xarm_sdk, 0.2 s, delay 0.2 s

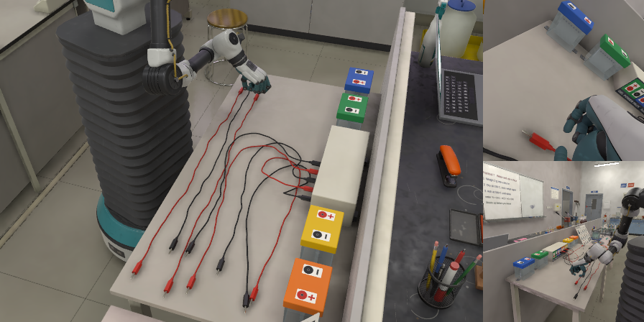R 215 -387 39, 0 0 -100, 29 -96 0, 10, tips 17 29 106, 18 65 108, 6 43 74, -10 40 66, -21 39 60. Base. Camera -987 -1188 1019, 60 43 -67, 58 -81 0
arm.set_servo_cartesian([215.4, -386.8, 39.4, -179.9, -0.3, 16.7])
arm.set_gripper_position(90)
arm.move_thumb(17.4, 29.0, 106.1)
arm.move_index(17.6, 65.2, 107.9)
arm.move_middle(6.4, 43.1, 74.2)
arm.move_ring(-9.6, 40.1, 65.8)
arm.move_little(-21.0, 39.3, 59.7)
base.move(0.0, 0.0, 0.0)

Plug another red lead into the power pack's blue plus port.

arm.set_servo_cartesian([211.3, -384.0, 16.5, -179.8, -0.1, 18.4])
arm.set_gripper_position(93)
arm.move_thumb(17.4, 28.9, 106.0)
arm.move_index(17.1, 65.8, 108.0)
arm.move_middle(6.4, 43.2, 73.8)
arm.move_ring(-9.7, 40.0, 65.7)
arm.move_little(-21.2, 39.4, 59.1)
base.move(0.0, 0.1, 0.0)
